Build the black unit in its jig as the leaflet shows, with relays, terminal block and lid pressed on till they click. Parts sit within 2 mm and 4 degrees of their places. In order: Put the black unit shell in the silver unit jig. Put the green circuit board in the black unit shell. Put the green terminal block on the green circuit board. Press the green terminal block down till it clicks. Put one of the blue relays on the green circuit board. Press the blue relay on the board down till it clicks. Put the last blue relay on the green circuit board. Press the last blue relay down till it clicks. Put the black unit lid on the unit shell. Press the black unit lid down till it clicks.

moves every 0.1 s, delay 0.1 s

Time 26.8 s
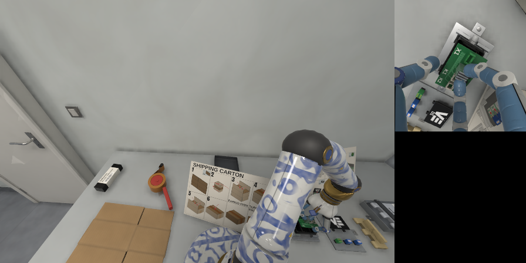C536 R627669309491599488504512599029t500460647i513506647m488506647e568557307

R500512500
R499505500
R500502500
hold
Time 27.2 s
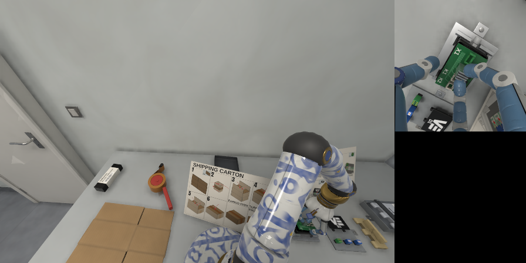C536 R627673309491599488504512599029t500460647i513506647m488506647e569558308

hold
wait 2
R499502500501499499500
R498505500
R498505500501500499500
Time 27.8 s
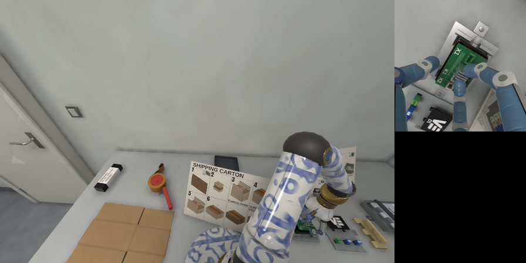C536 R626674309492599489504511599029t500460647i513506647m488506647e569558308

R500504500
R502503501
R503502502
R502502501
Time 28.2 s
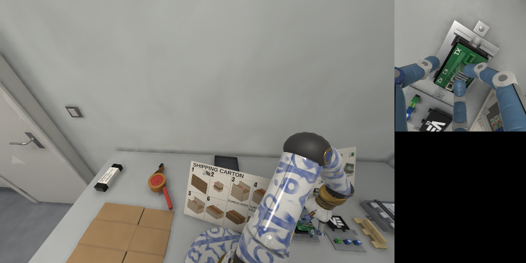C536 R627675309493599490504511599029t500460647i513506647m488506647e570559308

R501502500
R500503499502500497500
R498503499505500494500
R497503498506500493500
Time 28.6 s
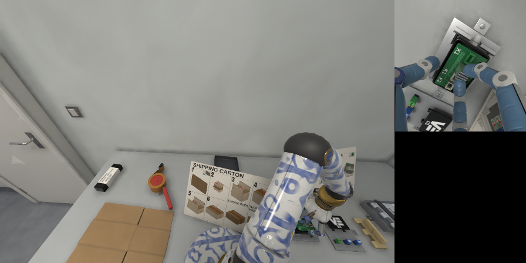C536 R627677309497600493504507600029t500460647i513506647m488506647e570558307

R497503497505500494500
R498502499503500496500
hold
hold
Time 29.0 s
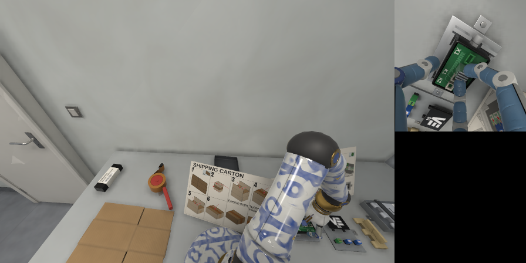C536 R626678309503600498505502600029t500460647i513506647m488506647e569555304

hold
R499504499
R499509499
R500511500
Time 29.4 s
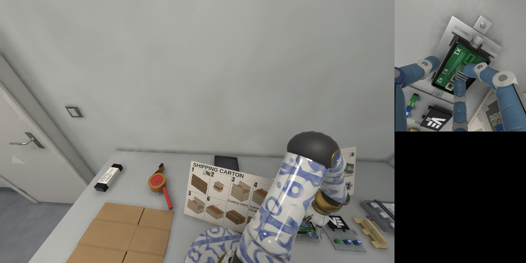C536 R626680308503600498505502600029t500460647i513506647m488506647e570556305

R500510500e504507505
R500509500
R500507500
R500504500
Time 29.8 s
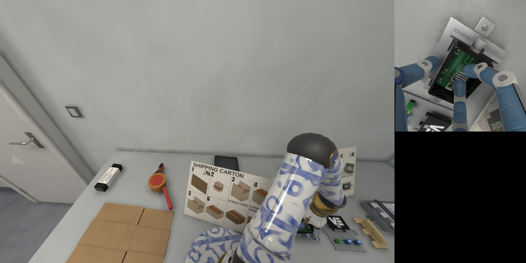C536 R626683308503600498505502600029t500460647i513506647m488506647e571558306

hold
hold
hold
Ri504502500m491505500
Ri507504500m492505499
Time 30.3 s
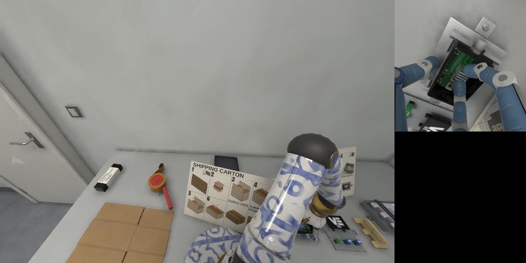C536 R626684308503600498505502600031t500460647i513507646m487507647e572558306

Ri509505500m492505499
Rm490506500
Rm487507501
Ri503502503m486508502
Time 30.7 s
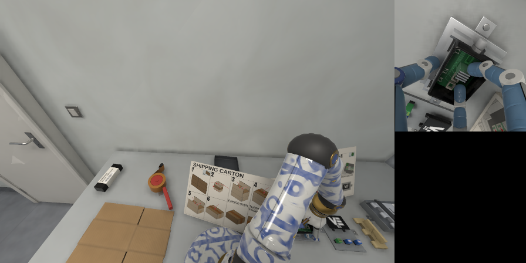C536 R626684308503600498505502600044t500460647i518510645m475514646e572558306

Ri500499503m489506501
Ri496496502
Ri495495501
Ri494495500m496503500
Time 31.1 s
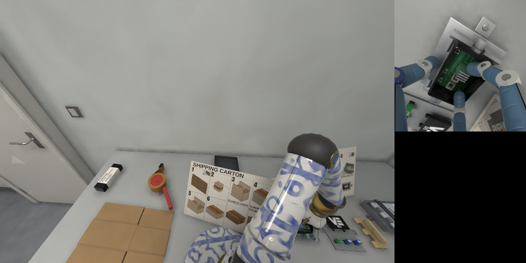C536 R626684308503600498505502600049t500460647i516507648m465518647e572558306

Ri497498499m495505501
Ri501501499m495506501
Ri506505499m495507501
Ri507507499m497507500
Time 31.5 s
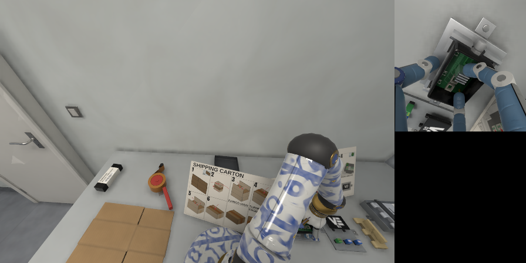C536 R626684308503600498505502600050t500460647i514506647m462520648e572558306

Ri501503500m500504500
R500498500i502503501m502503500
R500495499i501500501
R500489499i501499501
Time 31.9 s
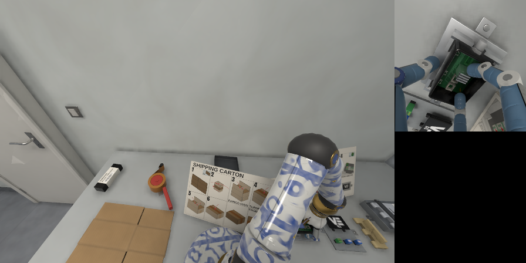C536 R626683308503600498505502600052t500460647i516510647m463522648e571558306

R501484499i500498500
R509482496500502500500
R519484493500506500500i499500500
R530490490501511500500i500501500
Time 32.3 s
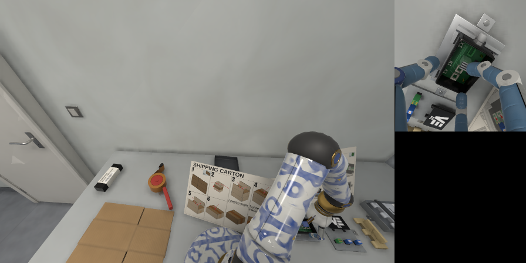C536 R630676307503600498509502600052t500460647i517509647m464524648e570556304

R538495488501515501500
R543498486501517501500
R545500485501518500500
R544501485501518500500
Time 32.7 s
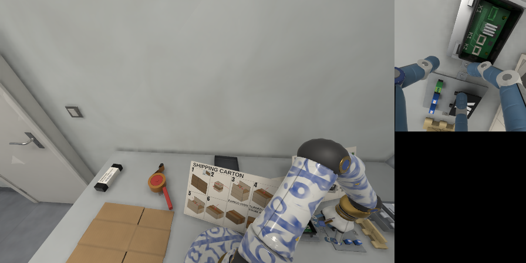C536 R647675301501600499532501595053t500460647i517510647m464524648e581563304

R540501487501518500500e525524499
R531502490501516499500e520520499
R523504493501513499500e516516498
R519508494501507499500e515515497
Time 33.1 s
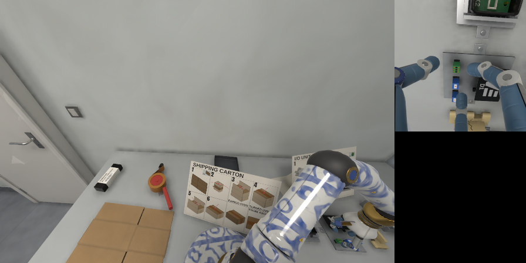C536 R661676297500600500553500585053t500460647i517510647m464524648e590572303

R517512495
R511513497
R505510498
hold
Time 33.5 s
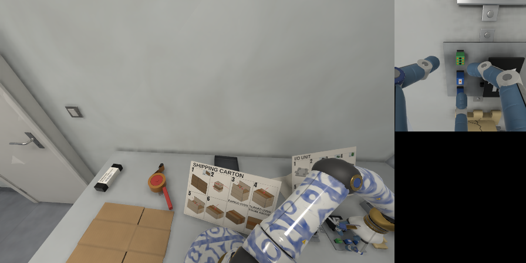C536 R666681295501600500554500584053t500460647i517510647m464524648e595577302

R499501500
hold
R500500500
Rt500504500i501501499m497501499
Rt500502501m496500499
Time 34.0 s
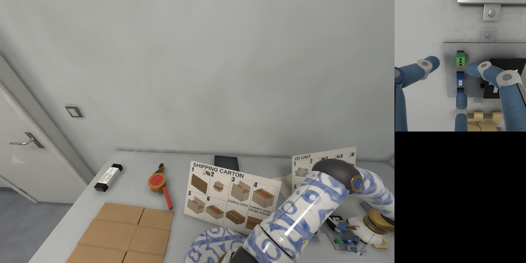C536 R666681295501600500554499584053t500460647i517510647m464524648e595577302

Rt500502501m496500500
Rt500503501m495501500
hold
Rt500504500m497502499
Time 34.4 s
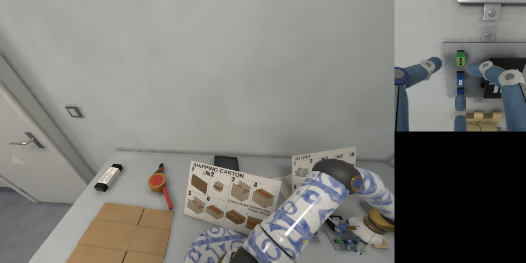C536 R666681295501600500554499584054t500465648i518510646m458525648e595577302

Rt500505500m497502500
Rt500505500m497502500
Rt500505500m497502500
Rt500505499
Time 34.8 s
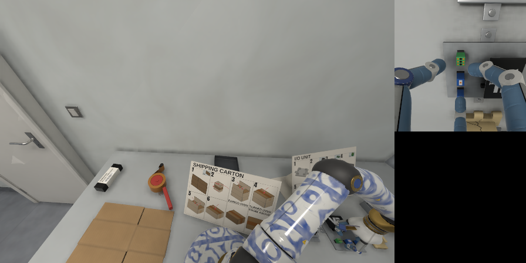C536 R666681295501600500554499584053t500471648i518510646m455527647e595577302

Rt500506499
Rt500505499
Rt500505499
hold
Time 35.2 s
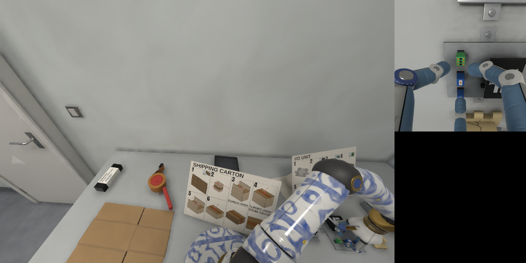C536 R666681295501600500554499584049t500477647i518510646m454527647e595577302

R500504501500501500500
R500508501
R500512501
R500513500500500501500
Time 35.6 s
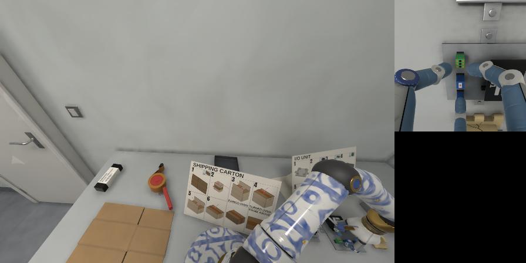C536 R666684295501600500555499584048t500479646i518510646m454527647e596579302

R499510500
R500507500
R500503500
hold
